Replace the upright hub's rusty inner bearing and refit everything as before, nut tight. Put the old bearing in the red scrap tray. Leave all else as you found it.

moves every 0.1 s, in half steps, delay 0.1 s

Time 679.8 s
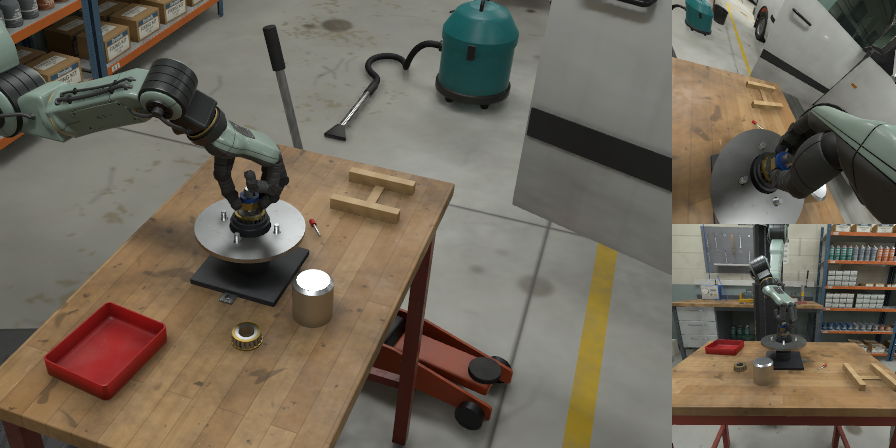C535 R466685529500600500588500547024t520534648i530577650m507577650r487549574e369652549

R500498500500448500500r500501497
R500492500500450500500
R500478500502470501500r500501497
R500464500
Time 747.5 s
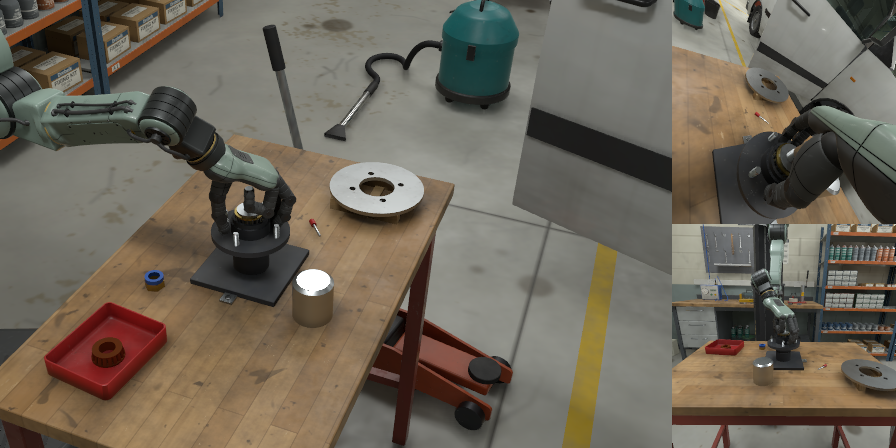C535 R466696530501600500593499537076t520510649i531604650m507605650r486549572e364655552

Ri500503500m501505500r500499506
Ri500499500m501504500
Ri500501500m501502500
Rt499500500i500498500m500497500
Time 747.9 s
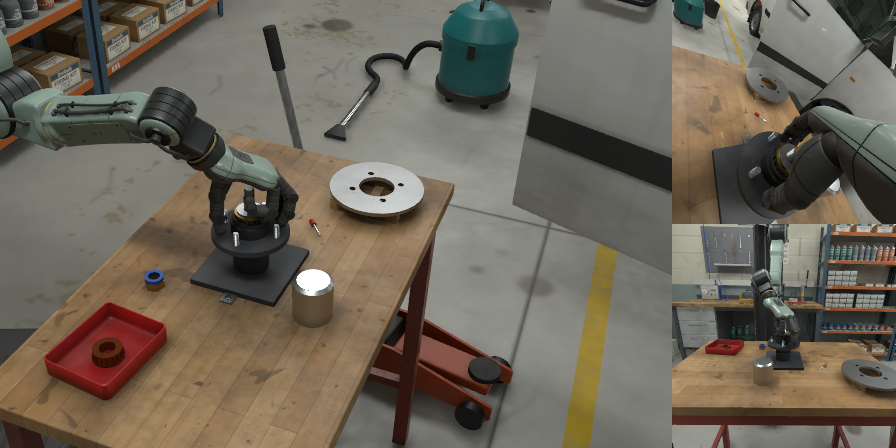C535 R466696529501600500593499537086t520505649i531609650m509611650r486548579e364655552

R500500500t500509500i499497500m500496500r500501499
R500490500t501521499i499491500m499490499r500501497
R500472500t501530498i499486500m499486499r500500496
R500448500t500492500i500501500m500501500r500500502
R503430500t499485500
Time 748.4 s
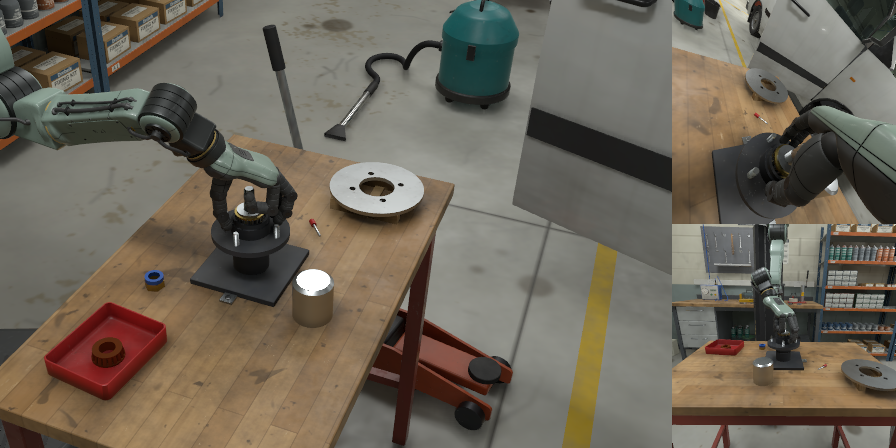C535 R466693529501600500593499537059t520521649i530599650m508599649r486549576e365655551

R503422500t499480500i501508500
R505424504t500493499m500502500r500500501
R515438517
R524456524t500502500
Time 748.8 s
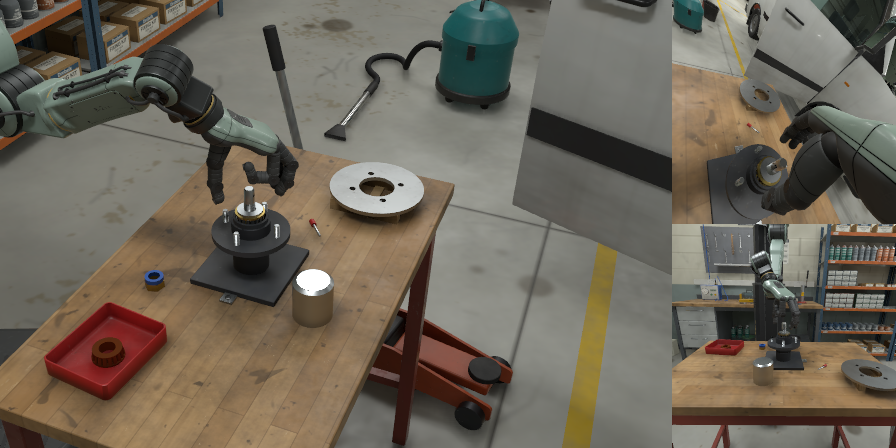C535 R467676530501600500593499537083t519504648i531606650m508607650r486549580e370652550

R517480518
hold
hold
hold
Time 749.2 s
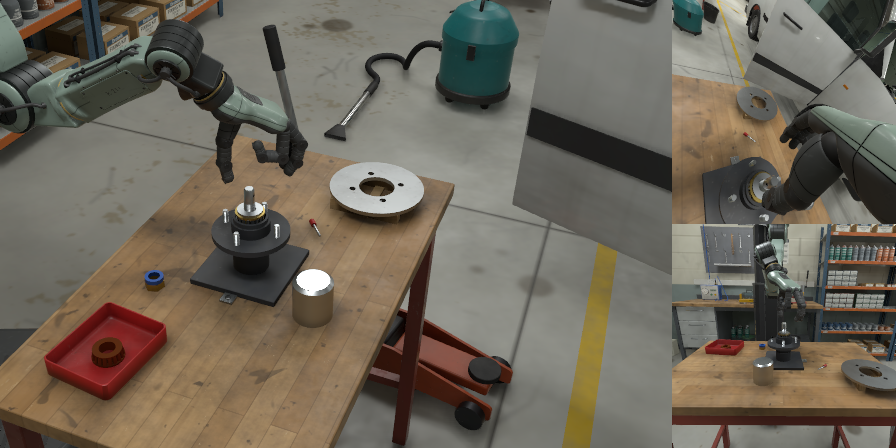C535 R470672533501600500593499537082t519505649i531606650m508607650r486549580e372651550

hold
R500500500
Rt500499500i499502500
Rt500495501i499507501m500504501r500498509
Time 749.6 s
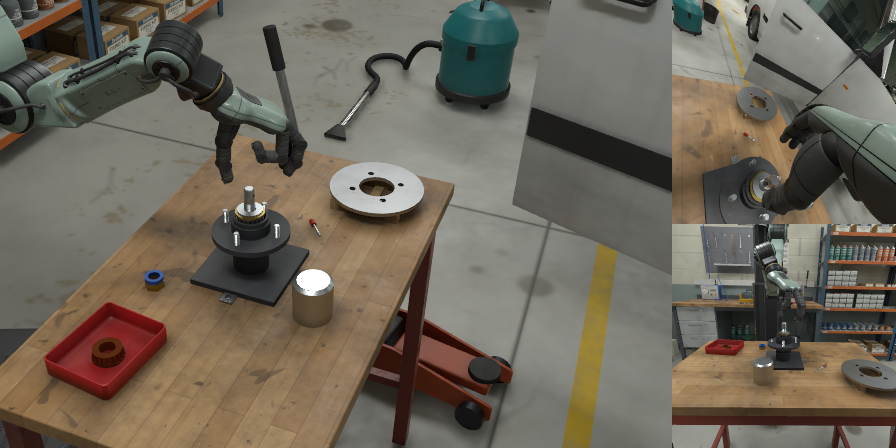C535 R470672533501600500593499537082t519505649i531606650m508607650r486549580e372651550

Rt500488501i497511501m499511501r499506537
Rt500484499i497511500m498516500r498534560
Rt500487498i498511498m497515499r498567554
Rr499565529
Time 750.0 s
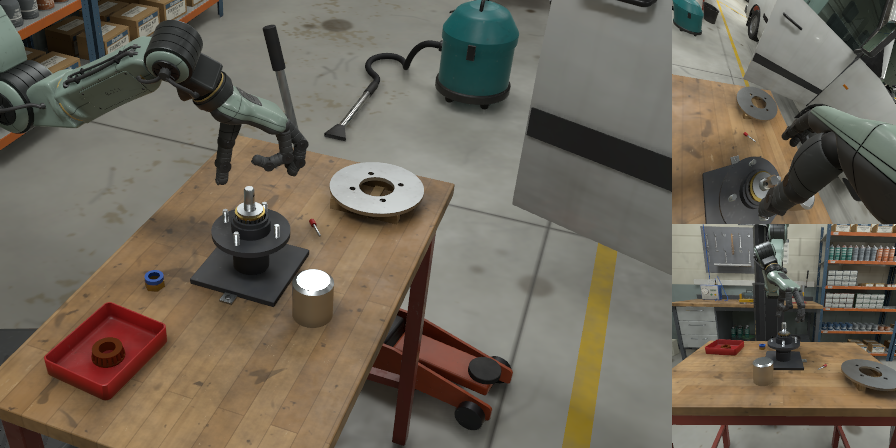C535 R470672533501600500593499537109t519491649i528619651m507620650r485564631e372651550

Rr499540506
Rr500519498
R500500500500498500500t500504501i499499500m500499500r500505498
R499500512492486501500t500508501i499496500m500495500r500498499
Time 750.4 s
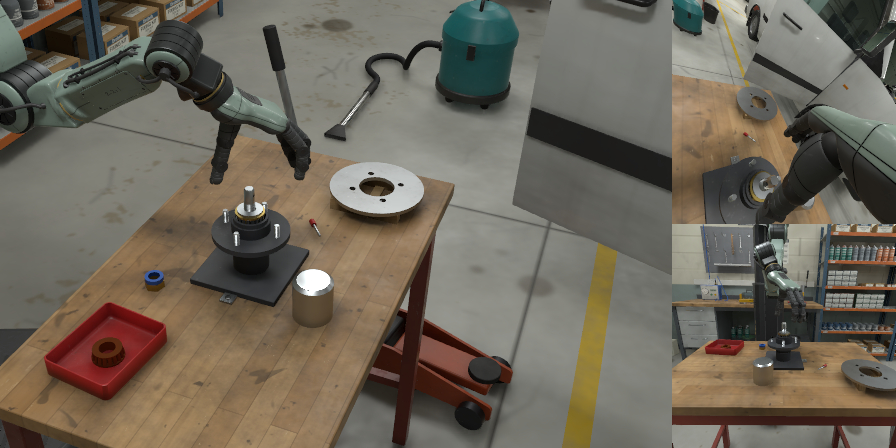C535 R470672533501600500593499537115t519487647i528625649m505626650r484621646e372651550

R494502528479470501500t500511501i500493500m500492500r500491500
R494504544469456501500t500511500i500491500m500490500r500489500
R495508552463448502500t500511500i500490500m500489500r500489500
R500512553462444503500t500511500i500490500m500489500r500489500
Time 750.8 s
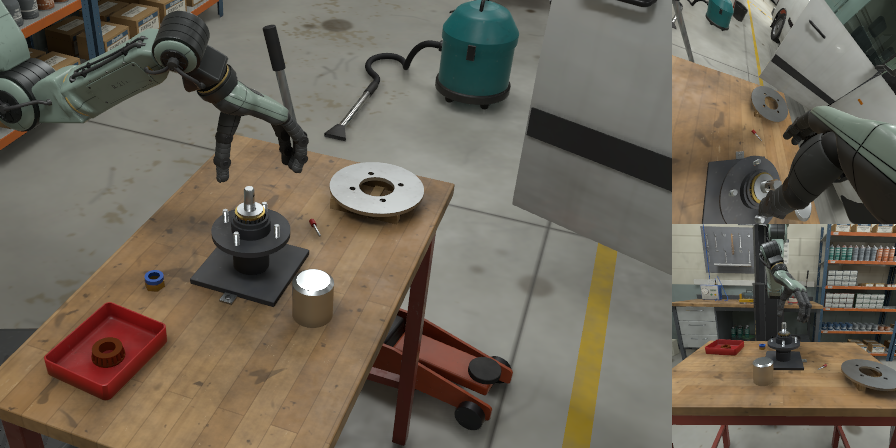C535 R469673539502598482581508559097t519500649i527615650m505616650r484611645e374651554

R504518554462440503500t500511500i500489500m500489500r500489500
R508522555465440503500t500511500i500489500m500489500r500489500
R512526557468440503500t500511500i500489500m500489500r500489500
R516530558468440503500t500510500i500489500m500489500r500489500
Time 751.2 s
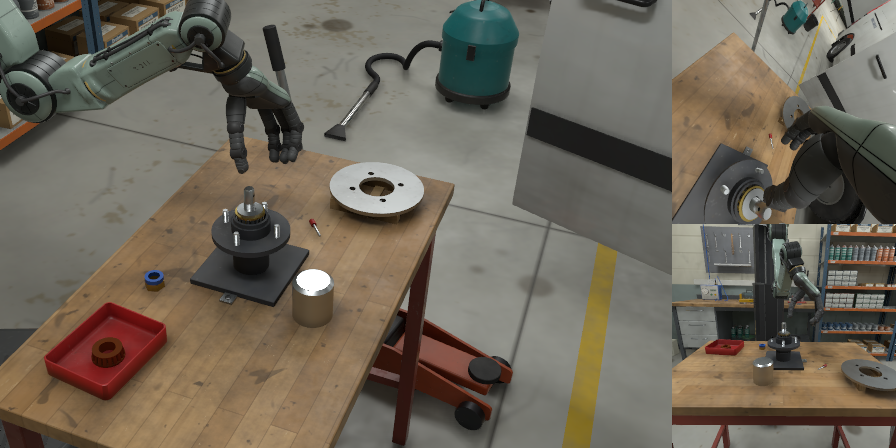C535 R471677550514590459547531583070t519513649i527601650m505602650r484598645e377651562

R518534559468440503500t500510500i500489500m500489500r500489500
R522538560468438503500t500509500i500489500m500489500r500489500
R527540564469438504500t500509500i500489500m500489500r500495500
R528544565472438504500t500509500i500490500m500489500r500495500
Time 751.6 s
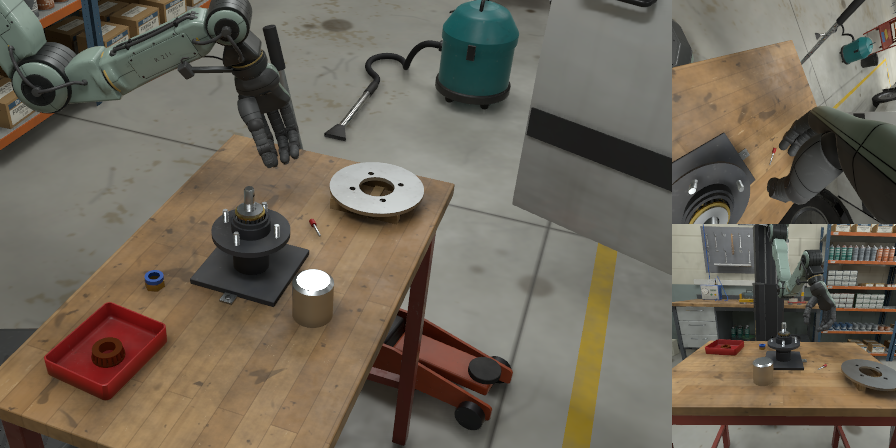C535 R475683561532580449511551586047t519524649i527589650m505590650r484585646e378651568

R530550566472436504500t501505499i500497500m500498500r500499500
R531556567472436504500t500498500m500500501
R535556570474436505500t500499500i500499500m500498500r500498500
R535558570475438506500t500502500m500499500
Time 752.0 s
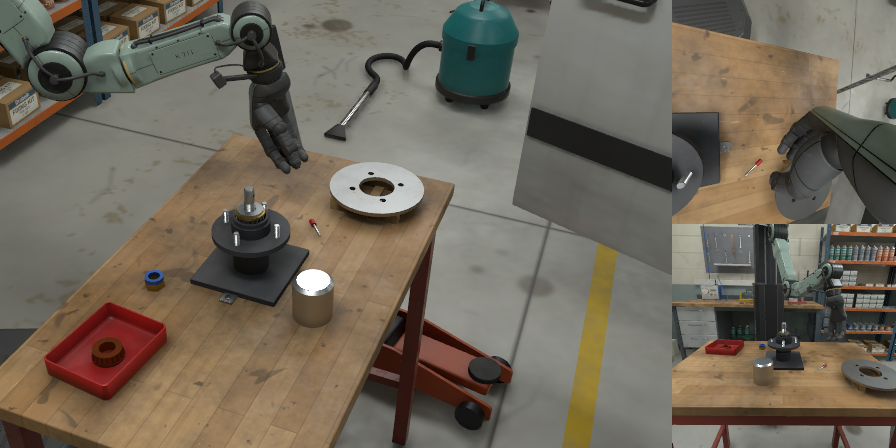C535 R484696578556569454466570563034t520530648i527582650m505583650r484582646e383647578

R534562567475440506500t502524494i500487497m500493497
R532556560479446504500t500501500i500499500m500498500
R526546551484456505500t500499500i500501500m500499500
R514530531490472503500t499490503i500505502
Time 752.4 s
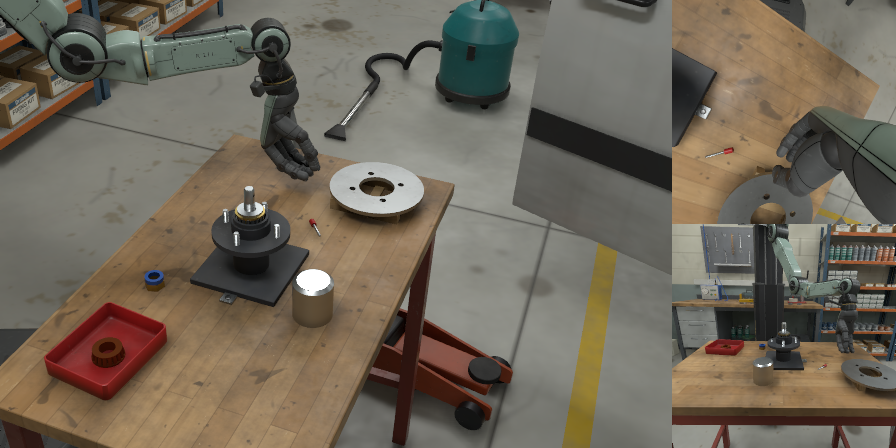C535 R492708593570564469443576530018t520540647i527576649m505578649r484580645e390641586

R504512511
R500500500
hold
hold
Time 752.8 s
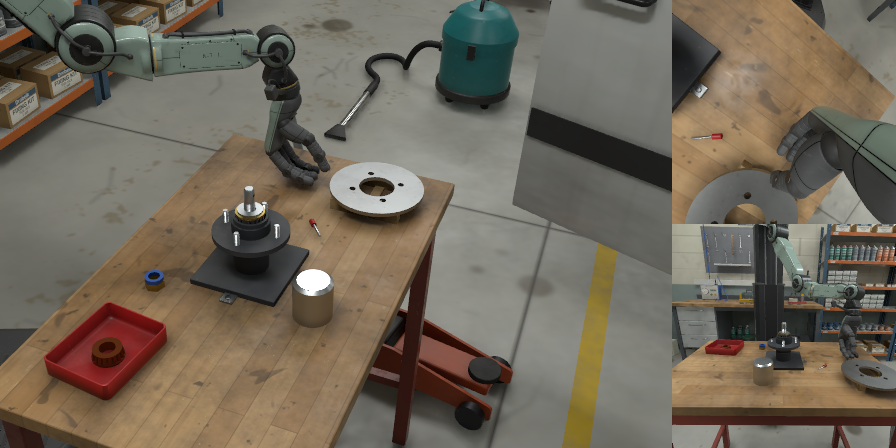C535 R493711596572564473440577523027t519533649i527579650m505579649r484580645e390641587

hold
hold
R501500498
hold
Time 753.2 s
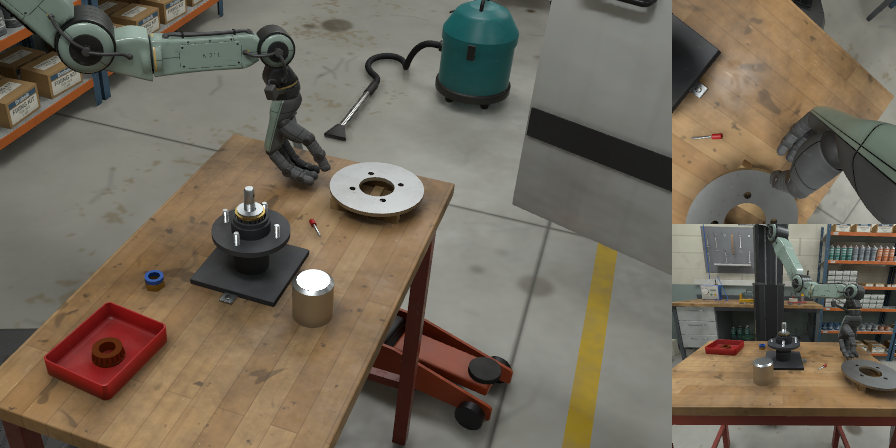C535 R493711595572564473440577523027t519533649i527579650m505579649r484580645e390641587

hold
R515510494
R529518489
R534514486
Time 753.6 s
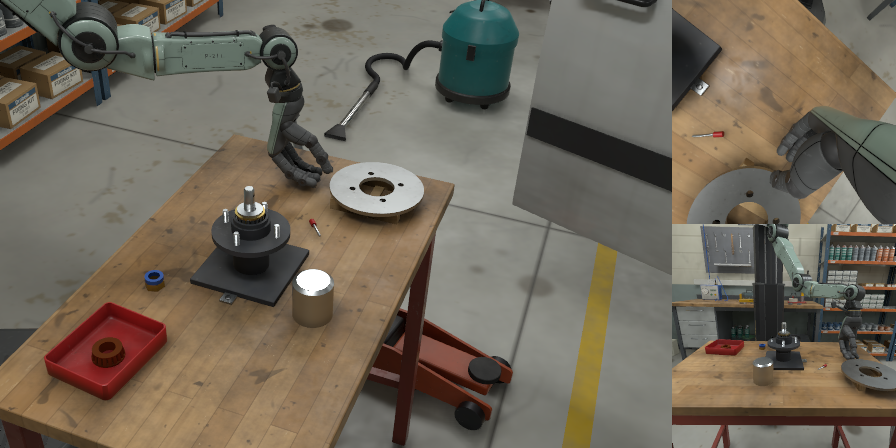C535 R496712594572564473440577523027t519533649i527579650m505579649r484580645e392640587

R533506487t500503500i500497500m500499501r500498500
R531502489t500506500i500494500m500497501r500495500
R529502489t500506500i500494500m500497501
R518500493t500505500i500494500m500495500r500495500
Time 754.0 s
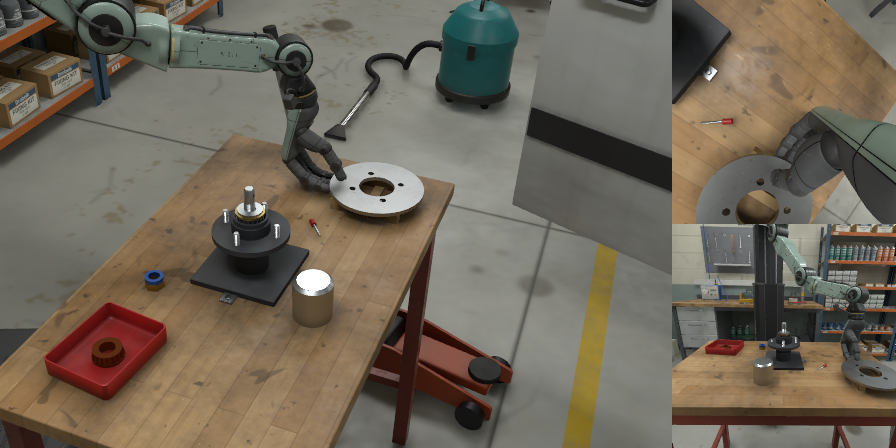C535 R503714592572564473440577523018t520538649i527574650m505575650r484577646e402629587

R507498498t500505500i500493500m500495500r500499500
Rt500505500i500499500m500495500
Rt500501500i500497499m500499500r500499499
Rt502518493i500486494m500495497r500496498
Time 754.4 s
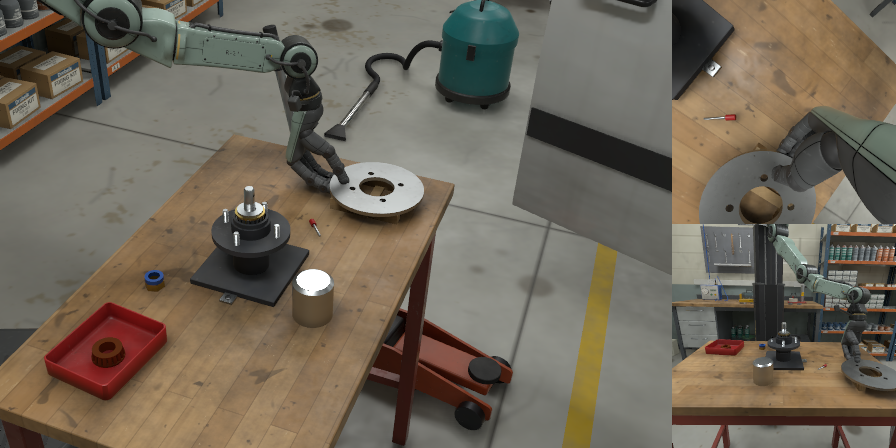C535 R504714591572564473440577523013t520541649i527573651m505572651r484576646e403628587

R500498500t504535483i499474489m501489494r500493498
Rt507547473i499467485m501484492r500492497
Rt506544475r501492497
Rr501491497
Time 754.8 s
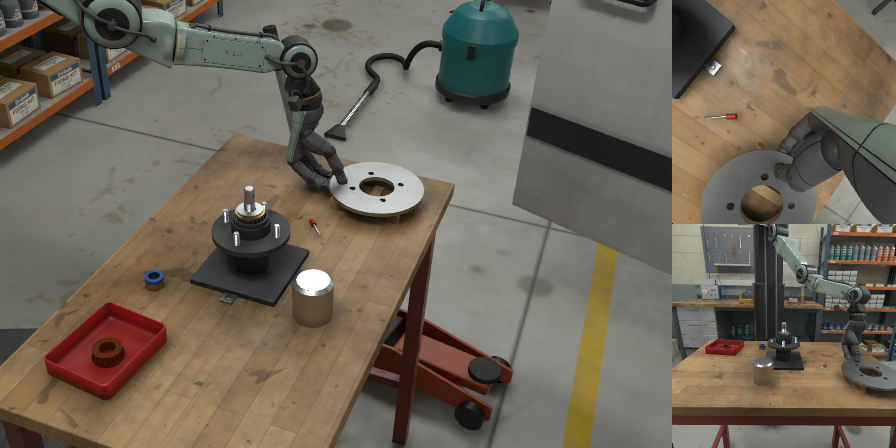C535 R505714591572563473441577522005t520547647i526570650m505571649r484575645e403629587

Rt507542476i500469485
R497500500
R496500502
hold
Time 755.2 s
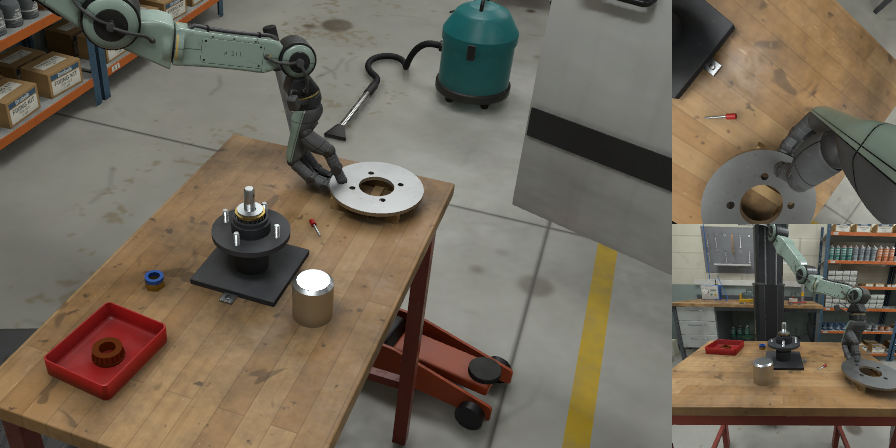C535 R504714591573563472441578522005t520547647i527570650m505571649r484574645e402629587

hold
R497496500498500493500
R496492499495500484500
R496488499491500475500
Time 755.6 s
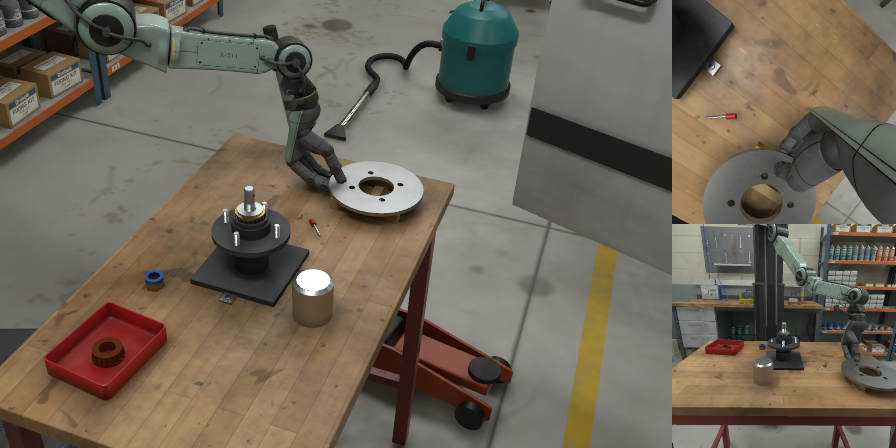C535 R504713591577557471447582520004t520547647i527570650m505570649r484573645e397635587

R497484500490500470500
R500482500490500467500t506539478m501485492r501492497
R500482500489500466500
R502482501487500465500
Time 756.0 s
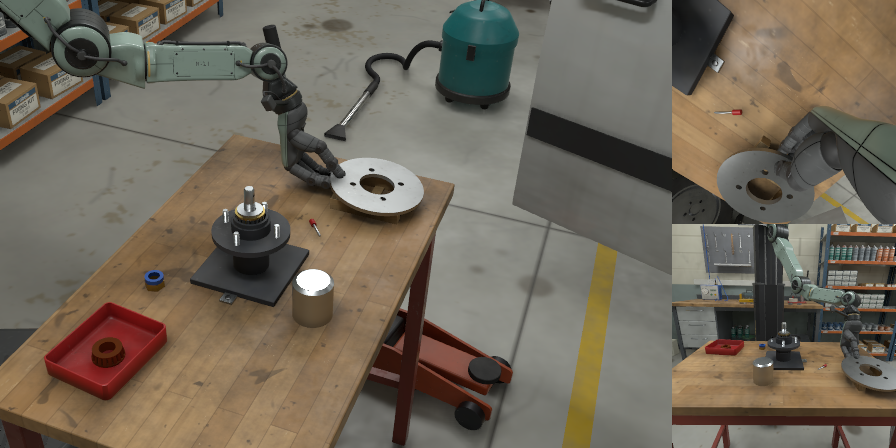C535 R504710591588534467468594512002t520548646i527568649m506569648r484570644e385645587

R503482500487500465500m500487494r500496499
R503480500489500466500
R501482498489500466500t505541477
R501484498487500465500
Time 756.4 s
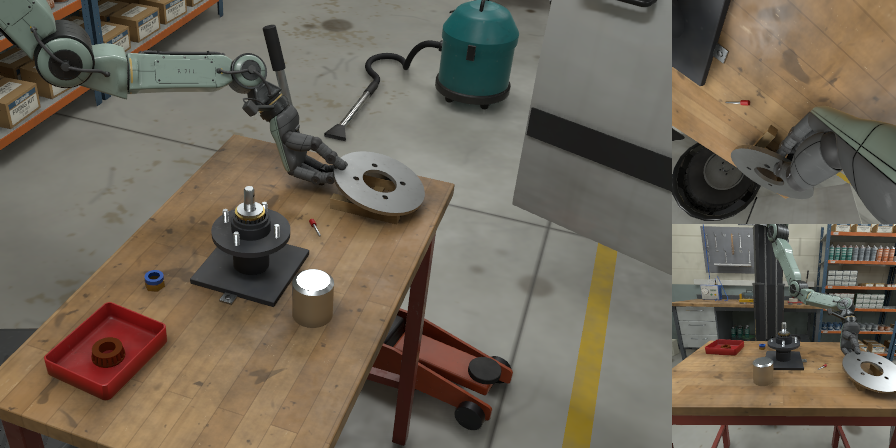C535 R505706591593512465489599504002t520547647i527567649m506568648r484568643e379649587

R503484500487500465500
R503478500489500469500t506543475i499474487m500489495
R503470500492500474500
R504456501494498478500
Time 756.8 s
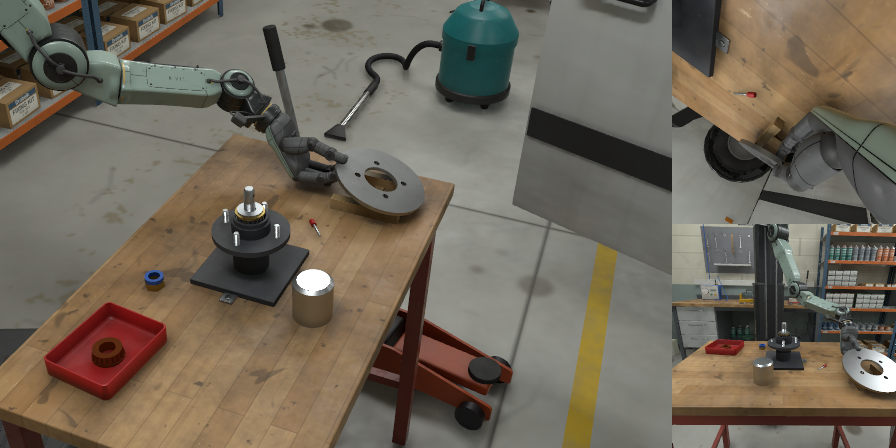C535 R506702590593487465512599495005t520545648i528567648m505570648r484568643e375650588

R502448501493498479500
R498446499493500479500
R497450498493500482500
R497466498495500486500
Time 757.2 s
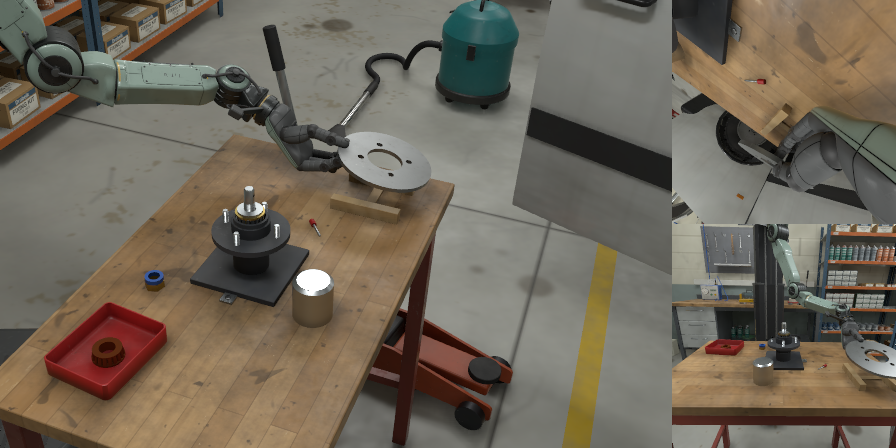C535 R506693591592478466520598492005t520545648i528567648m505570648r484568643e372652587

R498480499
hold
hold
hold
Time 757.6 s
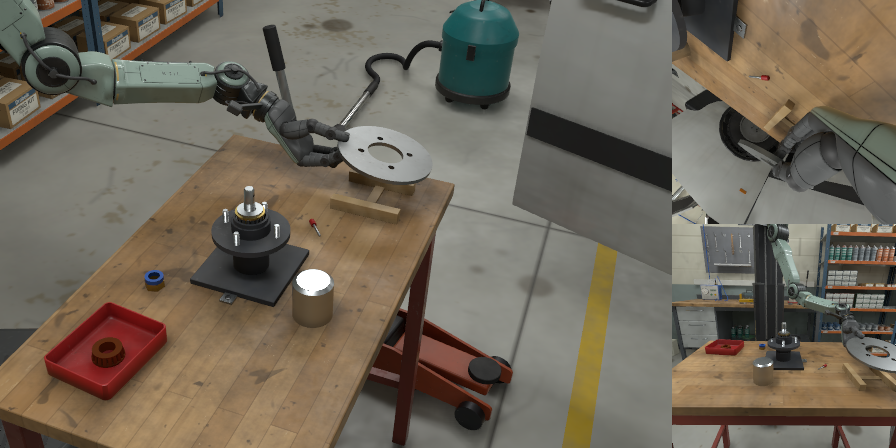C535 R507692591591477466521597491005t520545648i528567648m505570648r484567643e372652587

R485462486499506492500
R471436475499510492500
R455428463499516489500t505545474i498474488r500500501
R443434453497522488500
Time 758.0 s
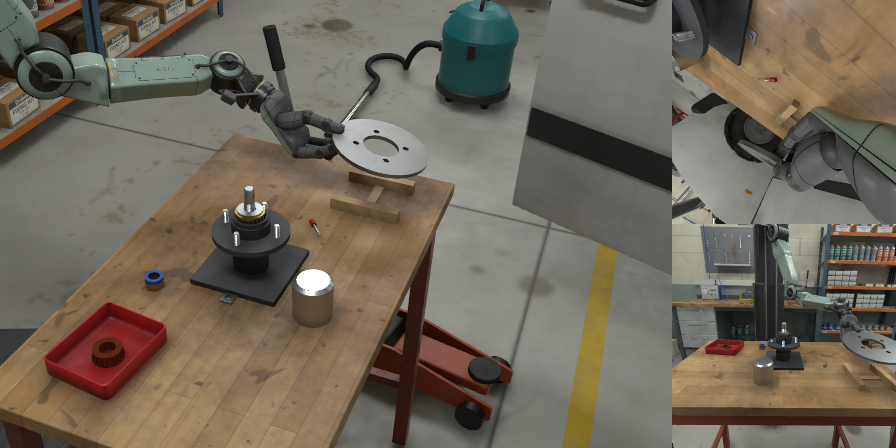C535 R501683586589477460521597490005t520545648i528567648m505570648r484568644e366655585

R435444447497526488500
R434448444497526488500m501486494r500497499
R434454444496526489500
R433456443496526489500
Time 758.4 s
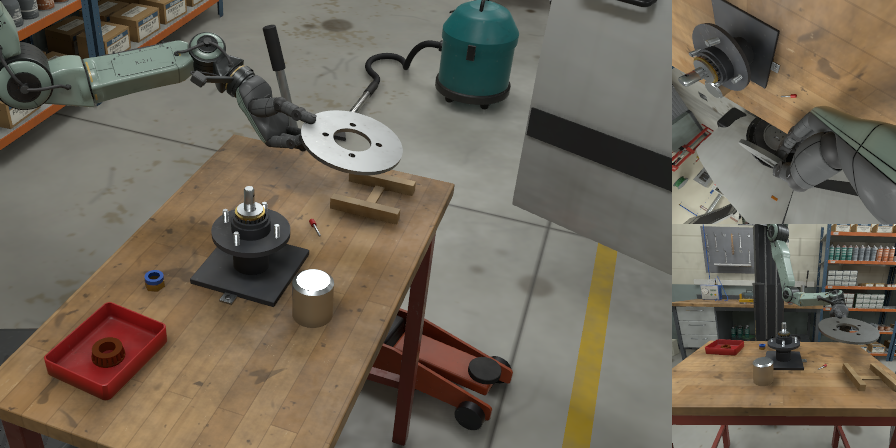C535 R488674576581476447520597487005t520545648i528567649m505570648r484568644e360658583

R431460442497526488500
R430464441496526489500
R431468439496526489500
R431472439494524488500
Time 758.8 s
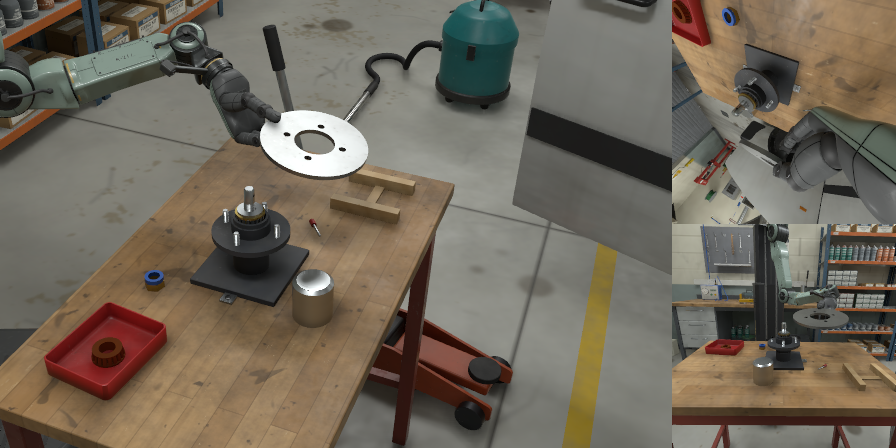C535 R471667561568475431519597483005t520545648i528567649m505570648r484568644e350661579

R428478439493526489500
R428488439495524491500
R434506444495518491500
R443528453493510492500
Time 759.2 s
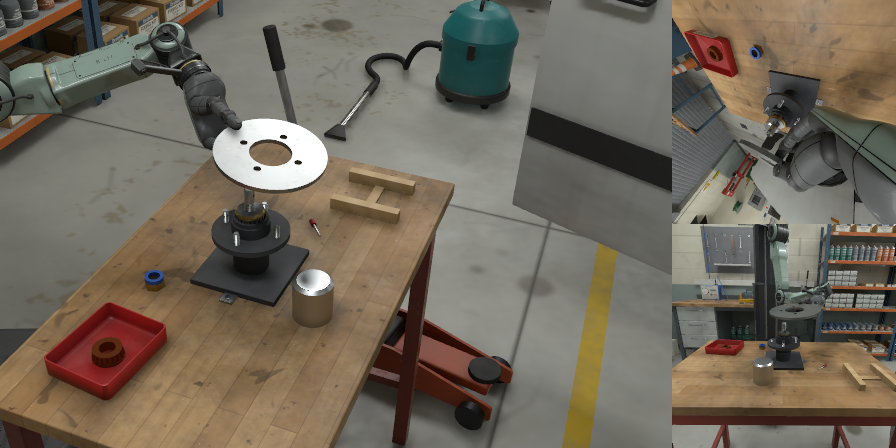C535 R456666548556473422517596479005t520545648i527567649m505570648r484568644e342663575

R466546471
R487556490
R498552499
R499546502
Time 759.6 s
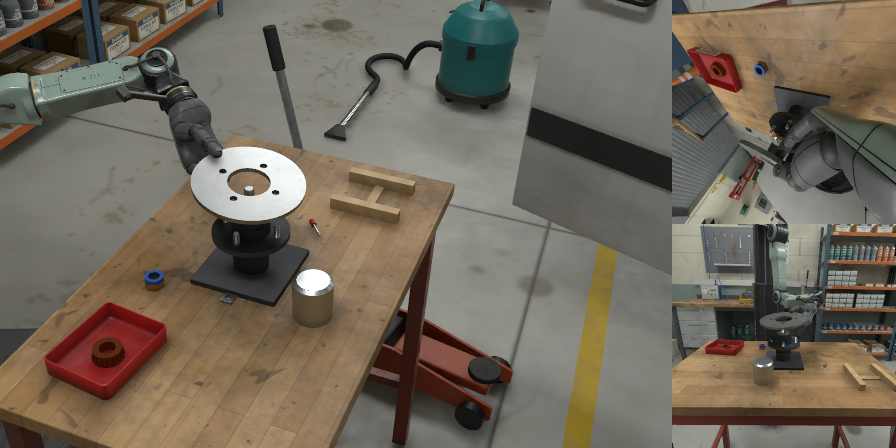C535 R452678544554472421518596479005t520545648i528567649m505570648r484568644e337663573

R497540500
R497532498
R497514498
hold
